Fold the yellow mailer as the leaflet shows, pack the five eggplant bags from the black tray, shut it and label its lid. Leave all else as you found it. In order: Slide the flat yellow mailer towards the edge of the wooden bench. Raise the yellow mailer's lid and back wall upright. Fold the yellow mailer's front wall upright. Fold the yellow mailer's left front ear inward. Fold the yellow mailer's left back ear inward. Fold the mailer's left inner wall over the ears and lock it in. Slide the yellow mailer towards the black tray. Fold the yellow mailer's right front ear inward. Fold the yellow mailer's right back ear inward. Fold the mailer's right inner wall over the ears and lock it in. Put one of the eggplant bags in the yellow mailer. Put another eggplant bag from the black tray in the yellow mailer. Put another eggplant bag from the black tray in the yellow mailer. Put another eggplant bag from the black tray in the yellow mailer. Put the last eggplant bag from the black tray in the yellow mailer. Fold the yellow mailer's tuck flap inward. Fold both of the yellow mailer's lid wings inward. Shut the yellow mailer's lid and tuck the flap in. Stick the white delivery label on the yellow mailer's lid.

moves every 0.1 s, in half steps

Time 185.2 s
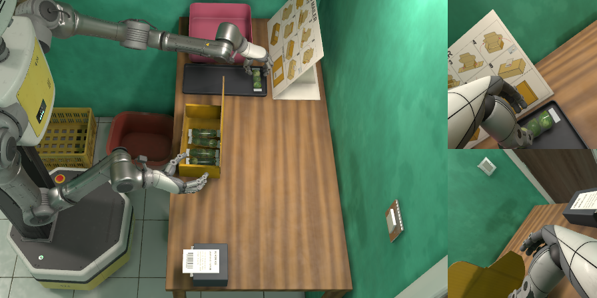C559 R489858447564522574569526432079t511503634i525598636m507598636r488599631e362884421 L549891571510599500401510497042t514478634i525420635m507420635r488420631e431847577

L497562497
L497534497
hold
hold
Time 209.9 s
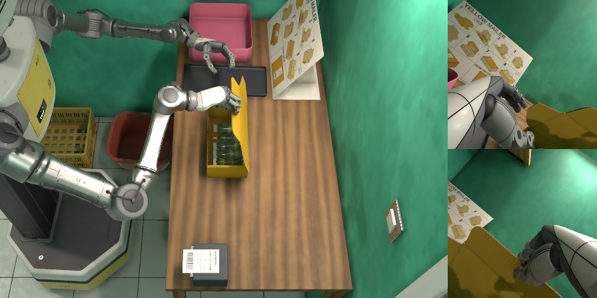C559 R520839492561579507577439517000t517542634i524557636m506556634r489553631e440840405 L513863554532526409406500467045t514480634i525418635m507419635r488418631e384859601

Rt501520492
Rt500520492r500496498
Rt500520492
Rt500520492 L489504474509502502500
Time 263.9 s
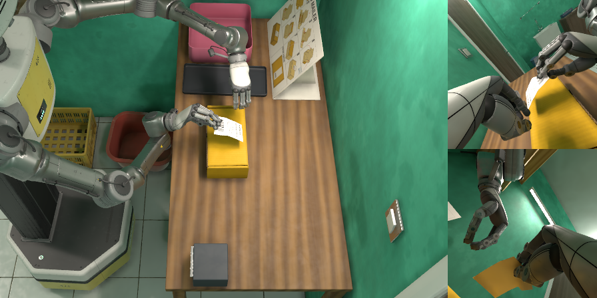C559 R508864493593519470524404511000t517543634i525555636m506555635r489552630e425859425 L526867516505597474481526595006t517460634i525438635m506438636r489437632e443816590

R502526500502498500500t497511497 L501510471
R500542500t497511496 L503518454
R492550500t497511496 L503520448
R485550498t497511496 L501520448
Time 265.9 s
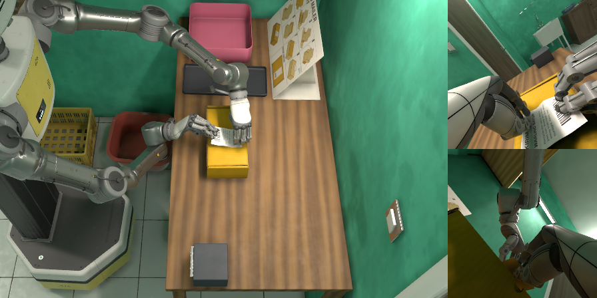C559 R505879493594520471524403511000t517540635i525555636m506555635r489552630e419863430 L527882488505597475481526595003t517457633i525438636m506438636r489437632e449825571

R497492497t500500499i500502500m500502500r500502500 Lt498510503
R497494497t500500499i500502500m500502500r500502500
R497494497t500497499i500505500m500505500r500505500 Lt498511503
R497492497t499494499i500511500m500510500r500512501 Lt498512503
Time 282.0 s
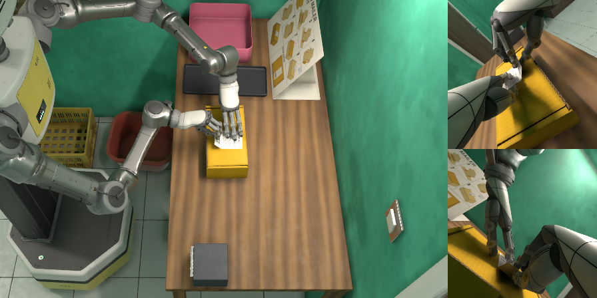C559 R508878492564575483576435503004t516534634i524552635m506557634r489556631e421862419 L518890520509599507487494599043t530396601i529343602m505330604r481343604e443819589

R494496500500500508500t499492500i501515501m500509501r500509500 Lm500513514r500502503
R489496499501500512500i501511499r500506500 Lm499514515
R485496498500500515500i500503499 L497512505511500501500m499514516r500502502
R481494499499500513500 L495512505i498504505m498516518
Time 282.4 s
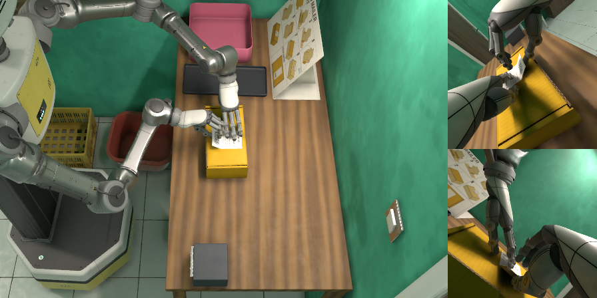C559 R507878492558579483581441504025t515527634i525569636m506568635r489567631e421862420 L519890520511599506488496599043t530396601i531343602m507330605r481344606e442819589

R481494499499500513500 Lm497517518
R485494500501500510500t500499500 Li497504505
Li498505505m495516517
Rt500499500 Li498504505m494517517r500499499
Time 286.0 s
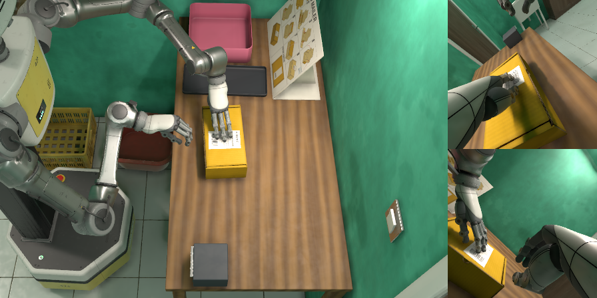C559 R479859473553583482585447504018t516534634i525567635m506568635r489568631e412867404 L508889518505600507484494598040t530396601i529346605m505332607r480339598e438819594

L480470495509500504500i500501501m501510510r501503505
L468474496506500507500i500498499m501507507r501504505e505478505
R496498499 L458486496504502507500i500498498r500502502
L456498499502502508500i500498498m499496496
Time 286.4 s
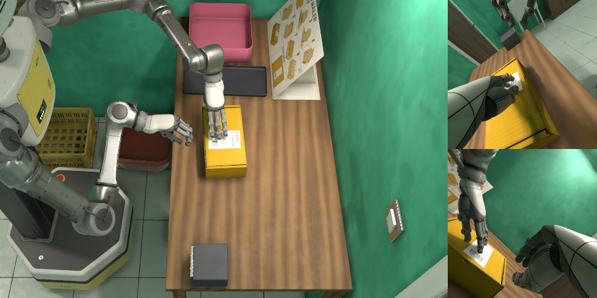C559 R479859473553583483585447504018t516534634i525567635m506568635r489568631e412867404 L502885517501599510484490598036t530396601i529346605m506342618r481343605e438815597

L468514504501500506500m499493493
L485524508m499493493
L494532508
L496532507
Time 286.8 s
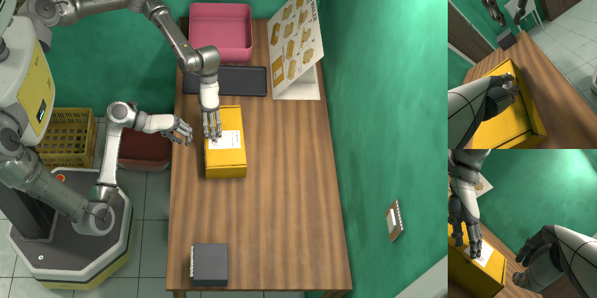C559 R479859473553583483585447504018t516534634i525567635m506568635r489568631e411867404 L498889519499600510485490598041t530396601i529345604m505332607r481344605e436817598

L495526505
Lm500504505
Li500501501m500507508
Lm500508510r500502503
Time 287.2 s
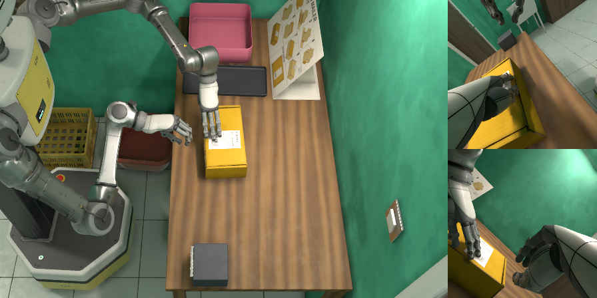C559 R479859473553583483585447504018t516534634i525567635m506568635r489568631e411867403 L498891519500600506484494599042t531395600i529345604m505329603r481342603e434819599

L498510499m500508511
Lt500500501i500501502m500509511r500503504
Lm500508510
Lm500510512
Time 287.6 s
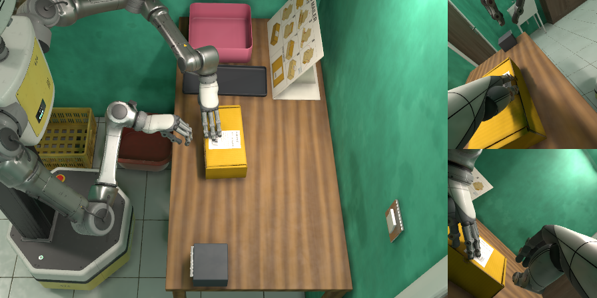C559 R479859473553583482585447504018t516534634i525567635m506568635r489568631e411867403 L498890519501600506485494599042t530395601i529345605m505330605r481342604e434819599

Rt500498500i500502500m500502500r500502500 L498508499i500500499m500511512
Rt499494500i500506500m500506500r500506500 L497492497t500501501i500500499m500512513
Rt499491500i500509500m500509500r500509500 L495472495m500512513r500503503
Rt498489500i500511500m500511500r500511500 L491456504i499500500m500511512
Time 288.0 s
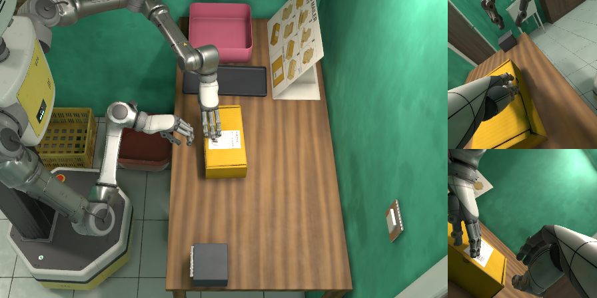C559 R480859473553583482585447504028t515529634i525573635m506573635r489573631e411867403 L498888519500600507485493599039t530396601i529345604m505336611r481345607e435817599

Ri500508500m500508500r500508500 L485446520t500500499i500500501r500499499
Rt499495500i500505500 L470438545m500498498r500498498
L457434567m500493493
L450436579m500493492
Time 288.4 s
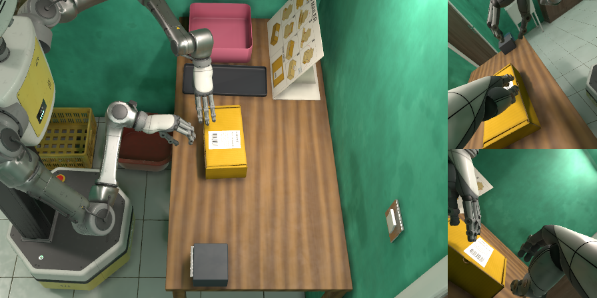C559 R479859473553583483585447504044t514521634i525581635m506581635r489581631e411867404 L493876527499599510485490598037t530396600i529345605m505339615r481344606e430809608

L450436581m500495495
L452436580t500499500i500500499e443432558
L455440575
L471460547
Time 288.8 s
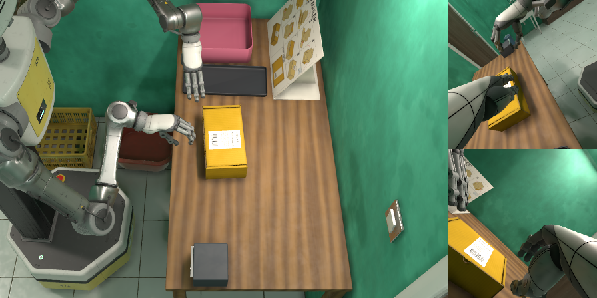C559 R479859473553583483585447504044t514521634i525581635m506581635r489581631e411867403 L482863545500599511485490598039t530395601i529345605m505334610r481344606e417795620

L486484516
L498498500
Lt500501501
hold
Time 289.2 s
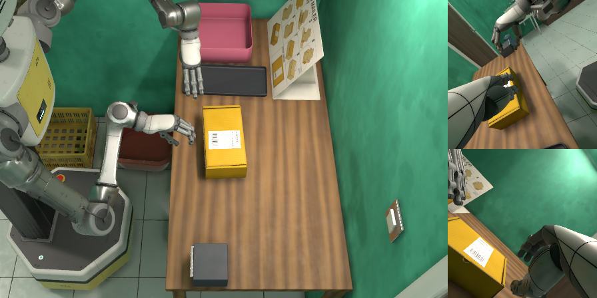C559 R480859473553583483585447504044t514521634i525581635m506581635r489581631e411867403 L481862546499599511485489598039t531395601i529345604m505334610r481344606e415794621

hold
hold
hold
hold
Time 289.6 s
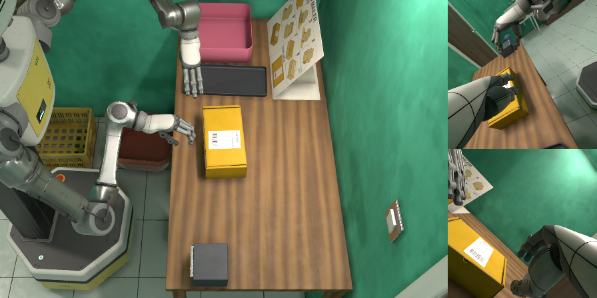C559 R479859473553583483585447504044t514521634i525581635m506581635r489581631e411867404 L481862546499599511485489598040t530396601i529345604m505334610r481344606e415794621

hold
hold
hold
hold
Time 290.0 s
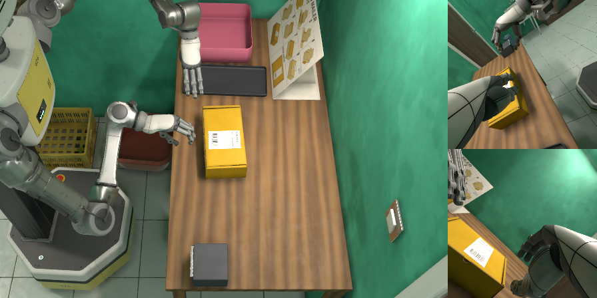C559 R479859473553583482585447504044t514521634i525581635m506581635r489581631e411867403 L481862546499599510485489598040t530396601i529345604m505334610r481344606e415794621

hold
hold
hold
hold
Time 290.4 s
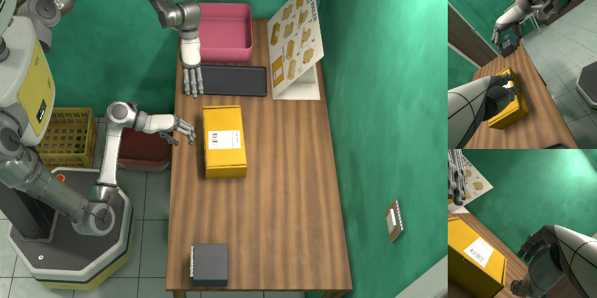C559 R479859473553583483585447504044t514521634i525581635m506581635r489581631e411867403 L481862546499599510485489598040t530396601i529345604m505334610r481344606e415794621

done
